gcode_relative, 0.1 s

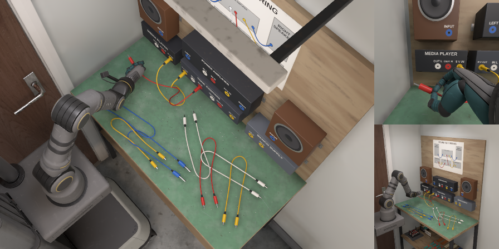R 539 191 89, 40 66 -64, 92 -31 25, 0, tips 14 29 91, 16 42 92, 6 38 53. Base. Camera 93 -588 1593, 26 28 -92, 74 -68 0

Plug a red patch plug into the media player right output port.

G91 G1 X1.7 Y-3.1 Z1.8 A-0.5 B0.3 C-4.2 S0.0
M100 (thumb) 0.5 1.0 -1.0
M100 (index) 0.4 -1.1 -1.0
